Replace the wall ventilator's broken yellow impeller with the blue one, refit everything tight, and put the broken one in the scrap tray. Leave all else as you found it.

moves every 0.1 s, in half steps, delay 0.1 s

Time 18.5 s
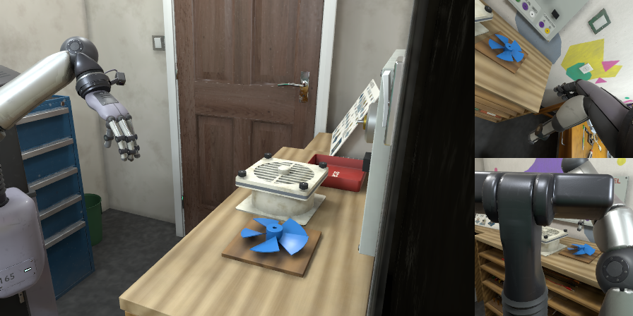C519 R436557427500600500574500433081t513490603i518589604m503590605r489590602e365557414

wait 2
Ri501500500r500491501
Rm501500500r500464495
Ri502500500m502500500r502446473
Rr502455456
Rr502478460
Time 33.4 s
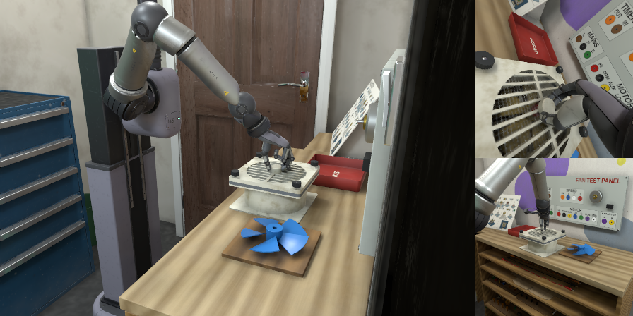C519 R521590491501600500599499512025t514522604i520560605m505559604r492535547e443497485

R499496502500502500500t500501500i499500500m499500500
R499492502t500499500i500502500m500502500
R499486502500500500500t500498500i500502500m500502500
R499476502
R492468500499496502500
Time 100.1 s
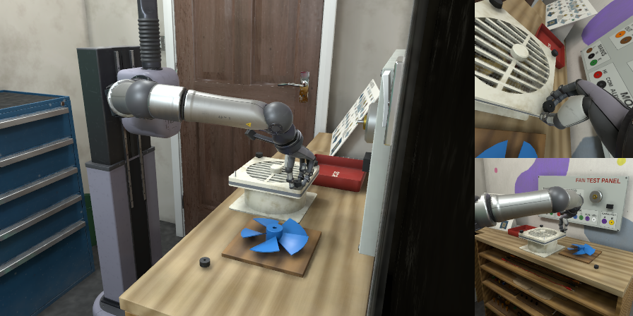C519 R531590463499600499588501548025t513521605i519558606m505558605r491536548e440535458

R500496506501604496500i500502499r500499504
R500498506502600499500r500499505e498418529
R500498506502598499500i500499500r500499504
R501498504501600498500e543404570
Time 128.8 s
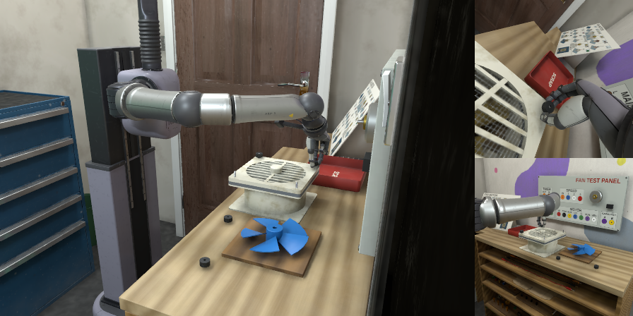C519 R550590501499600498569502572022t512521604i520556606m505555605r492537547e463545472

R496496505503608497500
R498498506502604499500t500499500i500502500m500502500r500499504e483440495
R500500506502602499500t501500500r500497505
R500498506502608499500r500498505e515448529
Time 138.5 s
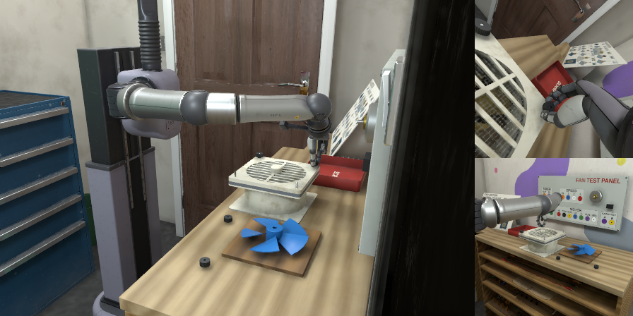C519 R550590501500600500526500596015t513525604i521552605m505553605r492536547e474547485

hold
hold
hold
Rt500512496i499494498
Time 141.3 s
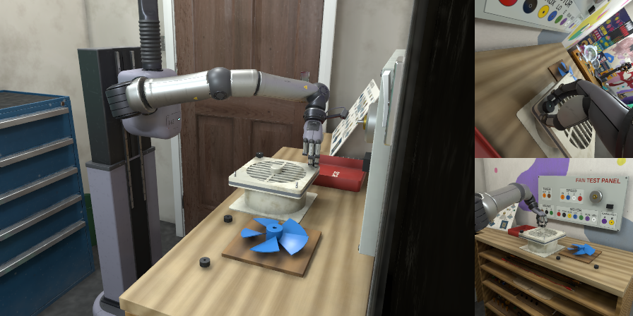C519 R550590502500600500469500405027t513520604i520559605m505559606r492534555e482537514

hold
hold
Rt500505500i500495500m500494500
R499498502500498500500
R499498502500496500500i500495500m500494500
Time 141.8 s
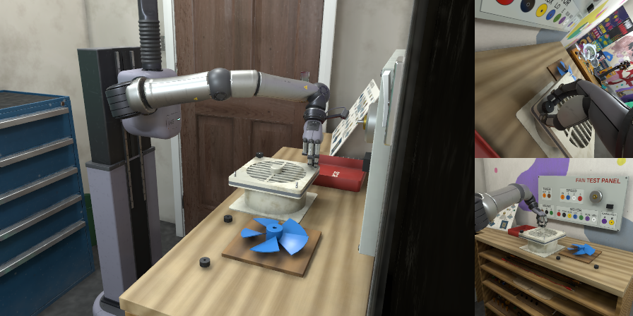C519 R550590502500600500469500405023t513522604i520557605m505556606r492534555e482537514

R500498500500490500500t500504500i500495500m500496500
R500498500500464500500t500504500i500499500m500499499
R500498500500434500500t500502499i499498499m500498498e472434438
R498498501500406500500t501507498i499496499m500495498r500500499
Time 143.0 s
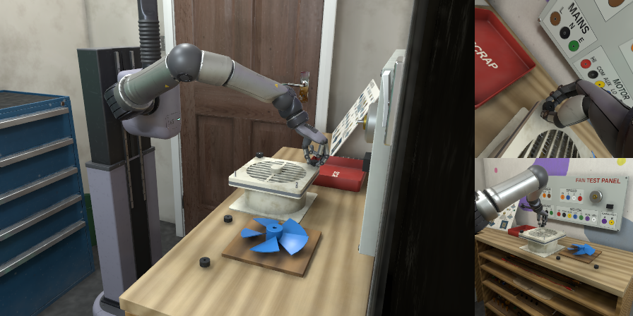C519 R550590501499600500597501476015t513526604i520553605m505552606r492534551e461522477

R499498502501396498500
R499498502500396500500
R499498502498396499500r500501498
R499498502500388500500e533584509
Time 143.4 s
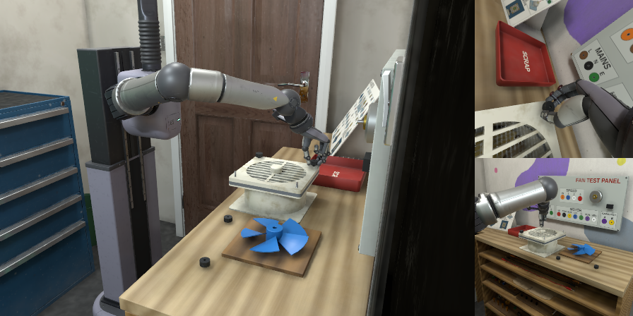C519 R550590501499600500592501539014t513526604i520553605m505552606r492534549e460535470

R499498502500380500500
R498498501501382498500
R498498501501400498500t499513496r500501499
R498498501501420498500
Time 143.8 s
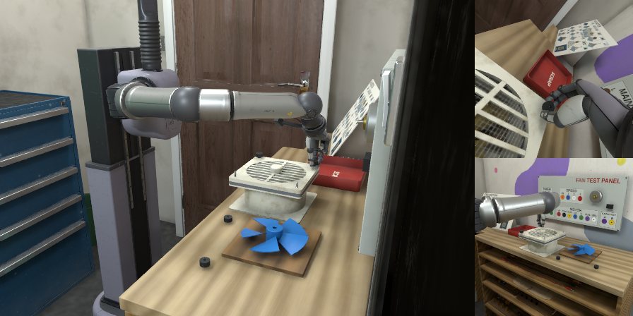C519 R550590501499600500545501589014t514526604i520553605m505552606r492535547e470545480

R497498503500450500500
R497498503500474500500
R498498501
hold
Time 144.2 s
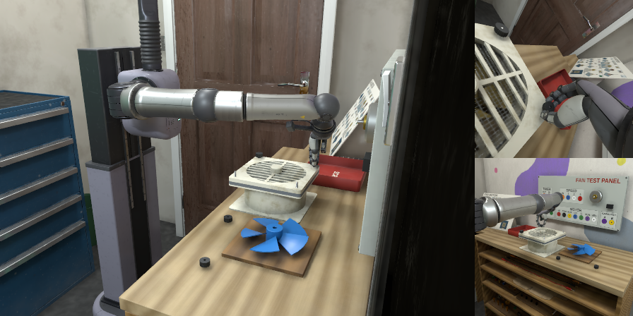C519 R550590502500600501517499599014t513525604i520552605m505552605r492535547e477547491

hold
R498498501498510499500t500511497i499496499m500494498r500501500
R498498501498524499500t500504499i500498499m500498499
R498498499498550499500t500499500i500501500m500501500r500499500
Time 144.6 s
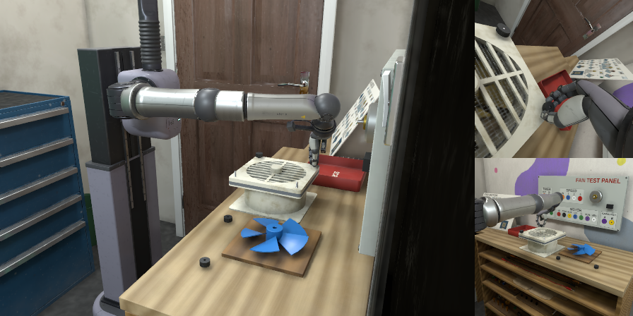C519 R550590502500600500520500598015t512525604i520552605m505552606r492536547e475546487

R498498499500576500500t500498500i500502500m500502500r500499500e436486408
R498498501501598498500t501497500i500503500m500503500
R499496502501612498500t501496500i500504500m500504500
R497498503501614498500i500505500m500505499r500499504e445436458
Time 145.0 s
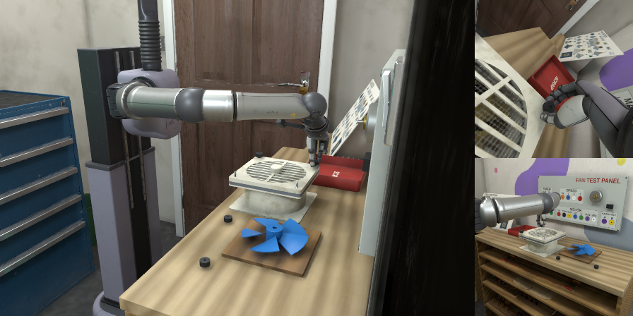C519 R550590501499600499563502578020t512522604i520555605m505555606r492535547e463541472

R496498505503610497500r500499505
R498498506503604497500t500499500i500502500m500502500r500500506
R499496504502600499500r500499505e501416535
R499496504502602501500
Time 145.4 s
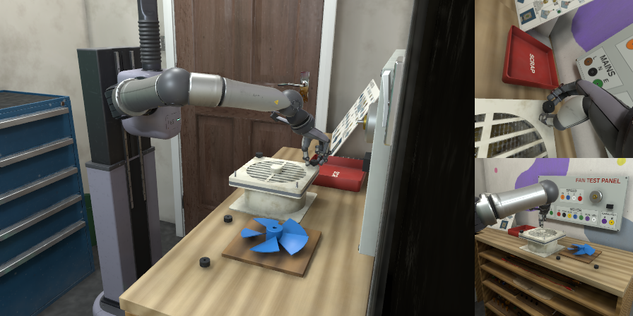C519 R550590501500600499598500522027t513520604i520560605m505560605r492534552e459527473

R501498502501608498500r500499503e526440563
R502498501501616498500
R502498501499622498500
R502496501499626498500e554494590
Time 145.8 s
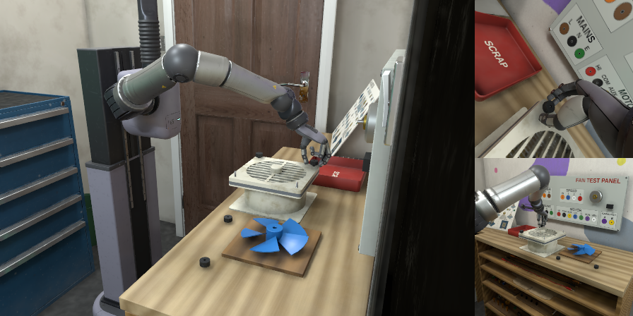C519 R550590501499600500590501456027t513520604i520560605m505559606r492533555e465518486

R499496502499628498500
R499498504501628498500
R499500504500628500500e559558593
R498500506500618500500
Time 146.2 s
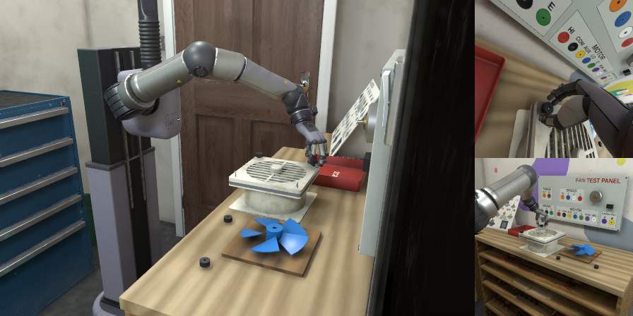C519 R550589501500600500532500405027t513520604i520560605m505559606r492533556e475522502

R499500504500604500500
R497498503500578500500
R497498503500546500500
hold
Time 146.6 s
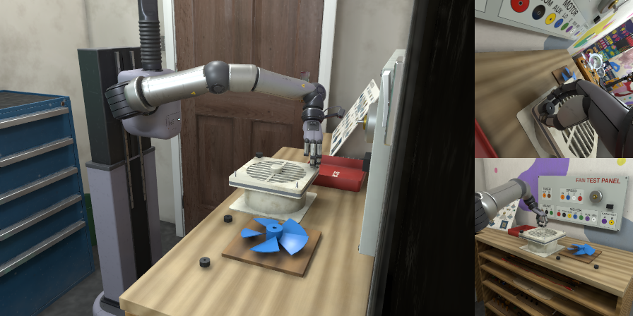C519 R550590502500600500473500404027t513520604i520560605m505559606r492533556e482536514

hold
hold
hold
R498496501498498499500t500505500i500495500m500494500
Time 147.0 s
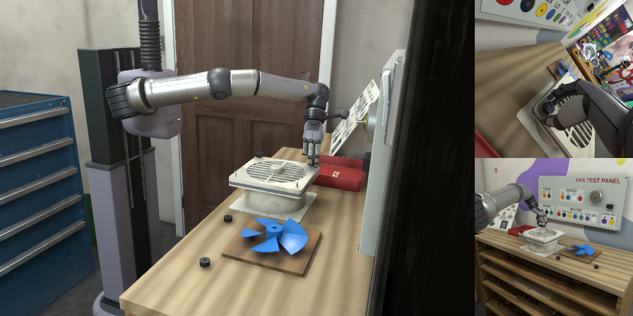C519 R550590502500600500469500405027t513520604i520560605m505559606r492533556e482537515

hold
R498498499500496500500t500505500i500495500m500494500
R500498500500490500500t500504500i500495500m500495500
R500498500500464500500t500502499i499499500m500498499e485460463
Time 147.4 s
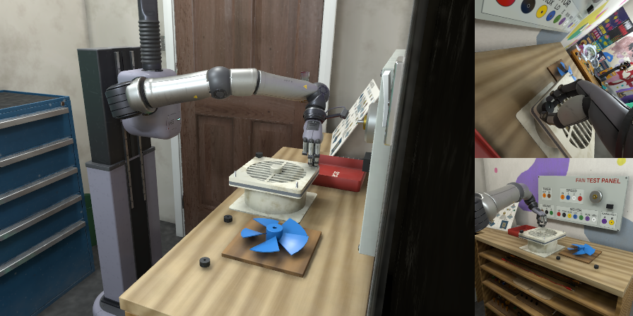C519 R550589502500600500471500404018t513524605i520554605m505553606r492533556e482535514

R498498499500434500500t500507498i499497499m500497498r500501498
R498498499500404500500t501513496i499496498m500495497r500500497
R498498501502384501500t501514496i499495498e447422415
R498498501502374501500t501514496i499495499m500494498r500500498
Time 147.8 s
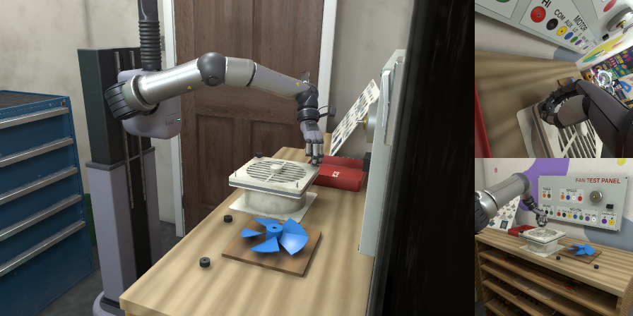C519 R550590502500600499522499403015t513525604i520552605m505552605r492534553e475523502

R498496501502368501500r500500498e438458402
R498498501500368500500r500500498
R498498501500368500500t500513496i499494498r500500498e442506403
R499498502500374500500r500500498
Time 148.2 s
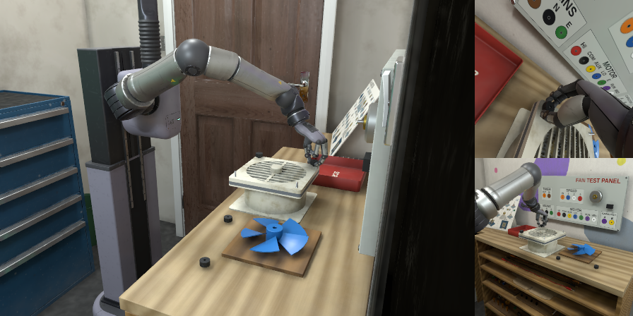C519 R550589502499600500586501449015t514526604i520553605m505552605r492534551e465517486

R499498502501382498500
R499498502501392498500t499512496m500493497r500501498
R499498502501398498500t499508498i500496499m500495498e483578441
R500498500500398500500r500501498
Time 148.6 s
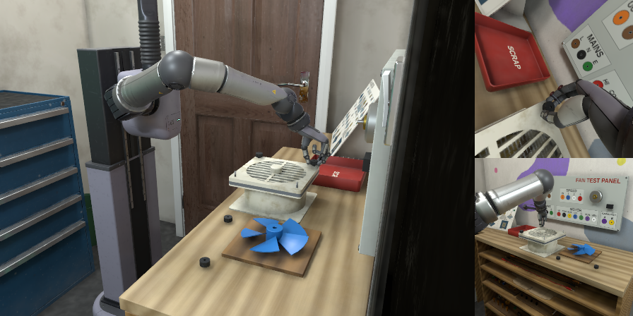C519 R550589502499600500599501516015t513525604i520553605m505552605r492534549e459527473

R500498500500394500500
R500498500500388500500r500501499
R500498500501380498500t499510497i499495499
R499498502501382498500t499512496i499494498m500494497r500501499
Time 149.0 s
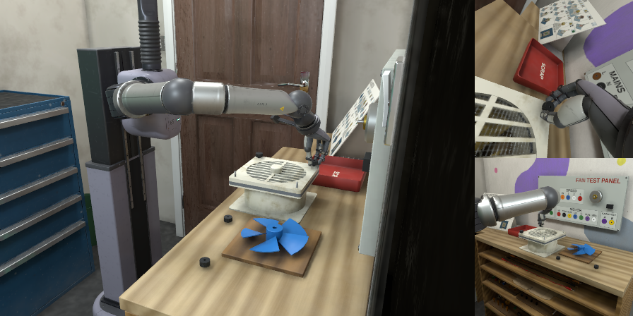C519 R550589501499600500567501574015t514525604i520553605m505552605r492535547e464541473

R499498502501400498500t499513496
R498498501501420498500t499512496
R497498503498448499500
R497498503498474499500i499493498
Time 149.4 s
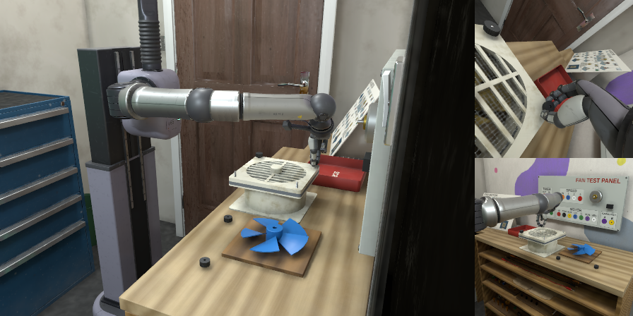C519 R550589501500600501521499598015t513526604i520553605m505552605r492536547e475546488

Rt499508498i499496499m500495499
Rm500496499
hold
Rt500507498i499497499
R499498502498508499500t500503499i500499499m500498499
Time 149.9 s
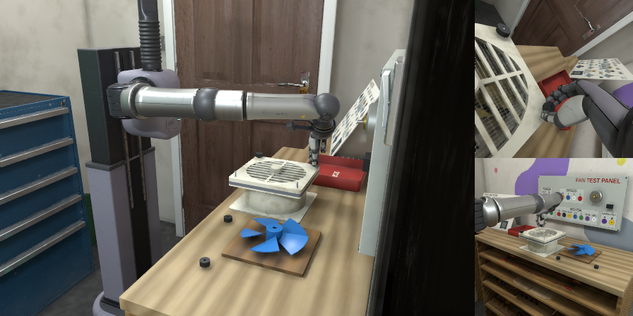C519 R550589501500600500517500599015t513525604i520553605m505553605r492536547e476546490

R499498502498520499500t500499500i500501500m500501500
R500498500500546500500t500498500i500502500m500502500e458496428
R498498499500572500500t500497500i500503500m500504500
R498498501500596500500t500496500i500504500m500504500
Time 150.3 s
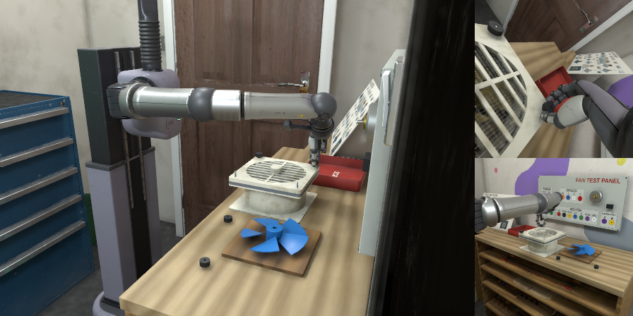C519 R550589501500600499534501594019t513523604i520555605m505554605r492536547e470545480

R497496503501610498500t500497500i500503500
R496496505502614499500i500502500e444438455
R496498507503610497500m500502500r500499502
R498498508502604499500r500499504
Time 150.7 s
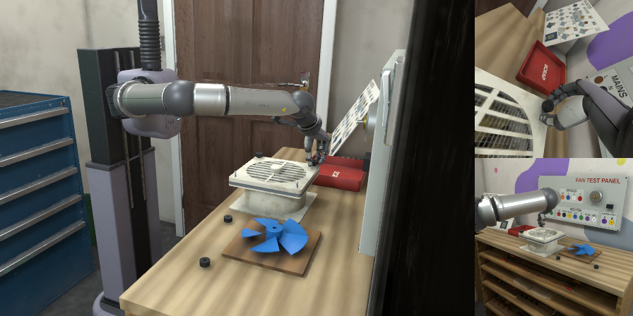C519 R550589501499600499585501553025t512520604i520558605m505558605r492536547e459535470

R498498506502600499500r500500505e500412537
R499498504501602498500r500499505
R499498502501606498500r500499504e524432569
R501496502501614498500r500499504
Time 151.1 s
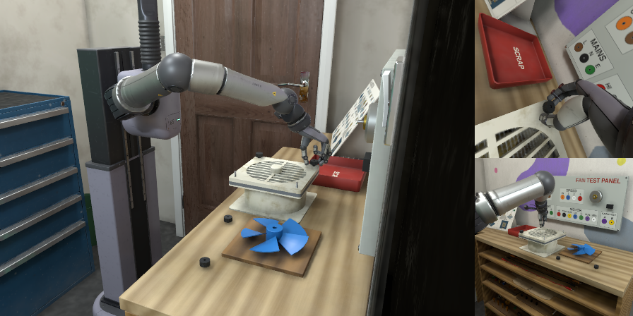C519 R549590501499600499600501493027t512520604i520559605m505559605r492535552e461520479

R501496502501622498500e545472585
R502496501499626498500
R499498502499628498500
R499498502498628499500e560536591
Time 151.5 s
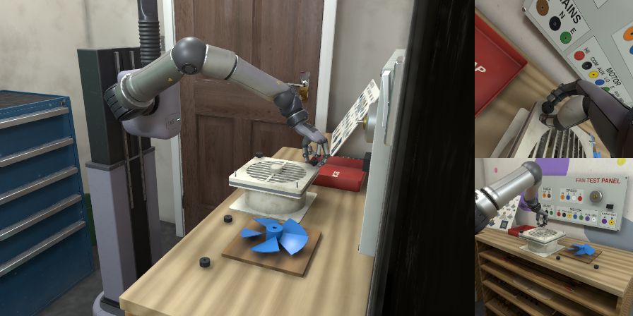C519 R550589501500600500568500427027t512520604i520559605m505559605r492534555e469517495

R499500504500628500500
R499500504500620500500
R499500504500606500500
R496498505500582500500
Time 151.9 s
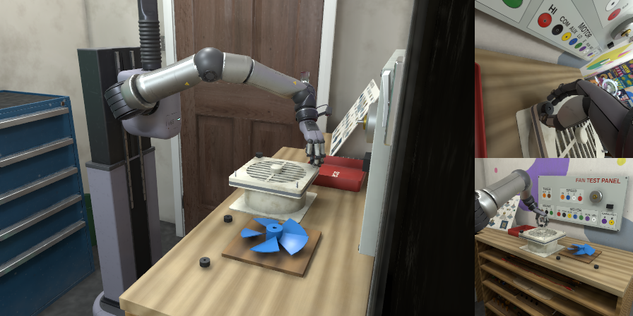C519 R550589501500600500498500400027t512520604i520559605m505559605r492534555e480529510

R497498503500548500500
hold
hold
R498498499
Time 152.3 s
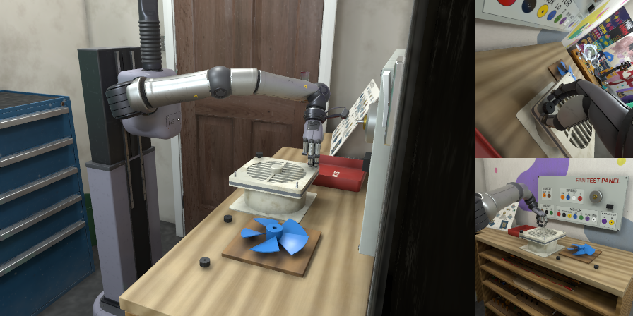C519 R550589502500600500469500405027t512520604i520559605m505559605r492534555e482536516

hold
Rt500504500i500496500m501495499
Rm501495499
R498498501500498500500t500504500m500495500
Rt500504500i500496500m500496500
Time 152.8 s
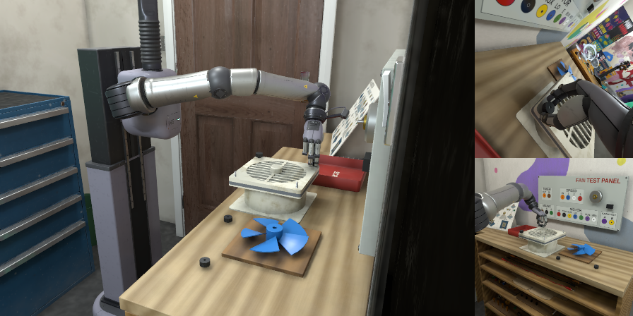C519 R550589502500600500469500405020t513523604i520555605m506555605r492534555e482536515

R498498499498484499500t500499500i500496500m500496500
R500498500498454499500t500499500i500498500m500499500e479446457
R500496500500424500500t500505499m500499500
R498496501502398501500t501512497i499498499m500497499r500500497
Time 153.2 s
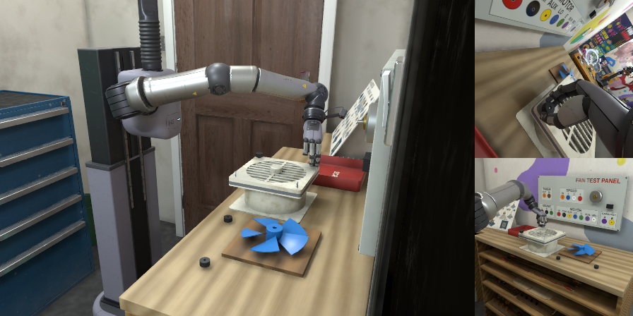C519 R550589501500600499486499401018t513522605i520552605m505553605r492534555e479528509

R498498501502380501500t500509498i499499499m500498499e444422416
R496498501502372501500t500509497i499499499m500497498
R496498501502368501500t499510497i499498499m500496498r500500498e438462402
R496498501500368500500t499511497i500497499m499495498r500500498
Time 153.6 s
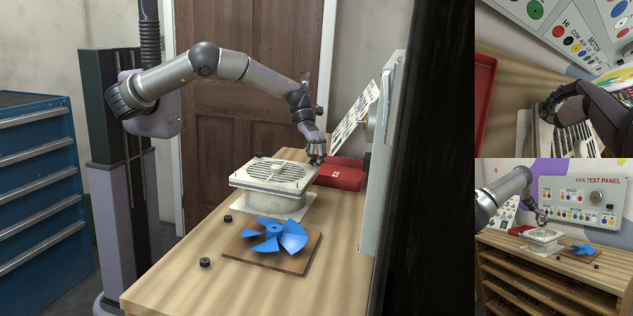C519 R550589502499600500556500417016t514525604i520553604m506553605r492534553e469516494

R498498501500368500500t499511497i500495499m499494498r500500498e443512399
R498498499501376498500t499512497r500500498
R499498498501386498500t499511497i499495499m500493497r500500498
R499498498501396498500m500492497r500500498
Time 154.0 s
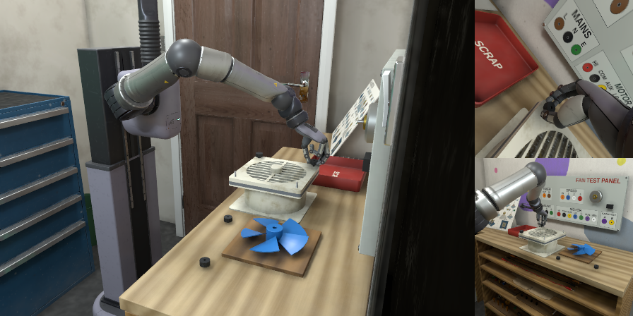C519 R550589502499600500598501482015t514526604i520552605m505554605r492534550e460520478

R501498498500400500500r500501498e487586442
R501498498500398500500
R501500498500394500500
R501500498500386500500
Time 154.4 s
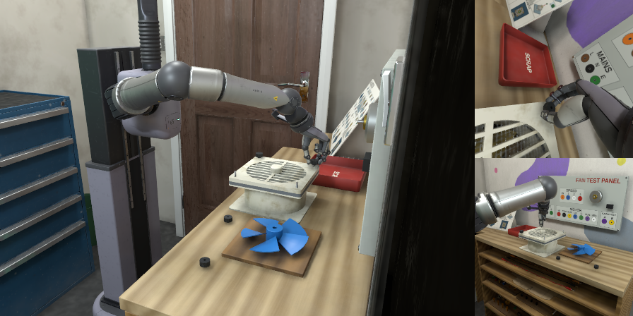C519 R550589502499600499590501543015t513526604i520552605m505554605r492535548e460535471

R501500498500380500500r500501499
R500500500502388501500
R499500502502404501500
R499500504502428501500
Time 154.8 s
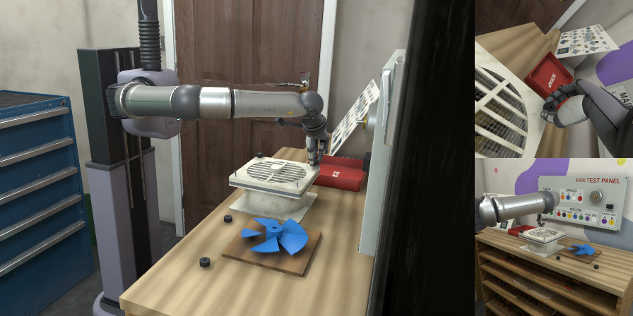C519 R550589501500600499542501591015t513526604i520552605m505554605r492536547e471545481

R498498506500456500500
R498494506t498511497
R497488503
R497482503
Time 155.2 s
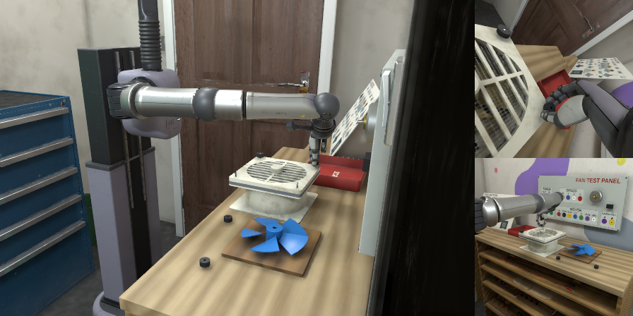C519 R550589501500600500517500599015t513525604i520552605m505553605r492536547e476546491

R497476503t499508498i500498500m500495498
R499474504
R499476502
R499482502m500494498
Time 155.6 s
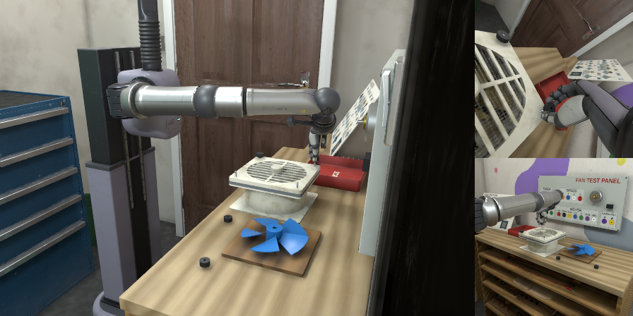C519 R550585501500600500517500599015t512525604i520552605m505554605r492536547e477544491

R499488502
hold
hold
R498498501
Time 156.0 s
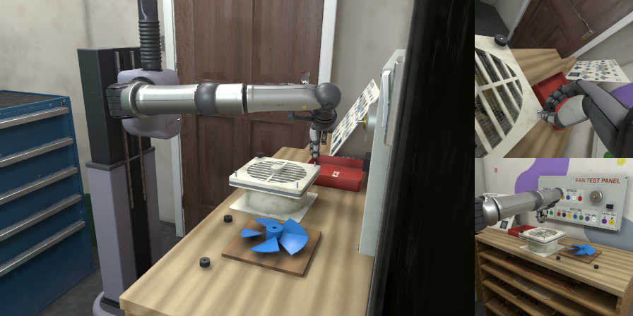C519 R550583501500600500517500599015t511525604i520552605m505554605r492536547e477543492

hold
hold
hold
R474496482
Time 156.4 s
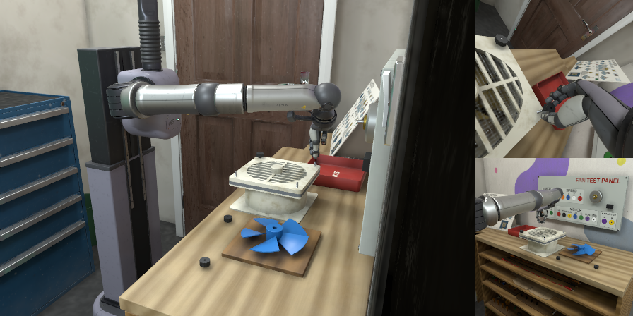C519 R550583501500600500517500599015t511525604i520552605m505554605r492536547e477543492

R449494461e444498403
R423492441
R412492430t501508498i499498499
R404494426
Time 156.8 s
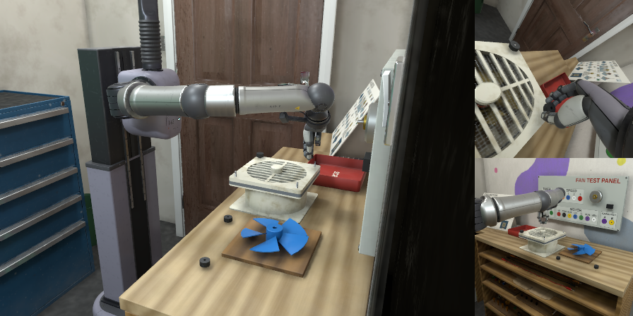C519 R541583494500600499517501599015t511525604i520552605m505554605r492536547e464542473

R399496424t502510497m500493497
R397498424502504501500t501511497i499497499
R397498422502512501500t501512496i500496498m500492496
R397498422500524500500e381510442
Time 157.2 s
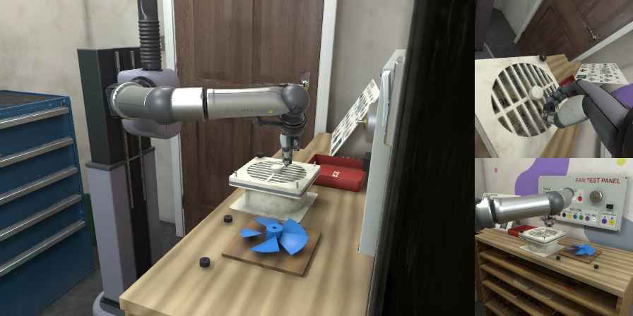C519 R523582480501600500519500598015t513525604i519552605m505554605r492536547e445542459

R397498422499538502500m500492497
R399500422499552502500i499497499
R401500423500566500500
R406512426500576500500
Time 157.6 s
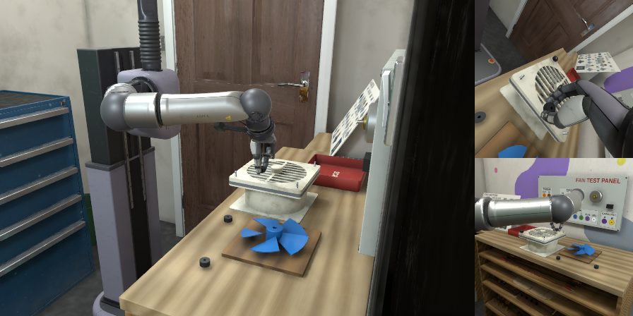C519 R505582465500600500543500590015t513525604i520551604m506554605r492536547e421544452

R412528434500580500500
R426550444502582501500
R440572454500582500500
R451594461499582502500
